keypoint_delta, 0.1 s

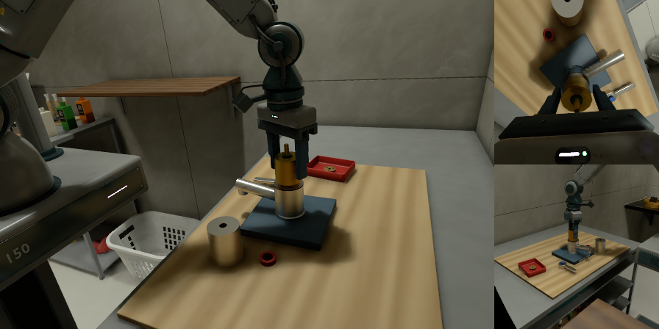R 54 258 557, 0 100 0, -59 0 81, 61. Base. Camera 392, -4 40 91, 100 10 0

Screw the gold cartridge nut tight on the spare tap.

R500500499500500501498500500 B500500500
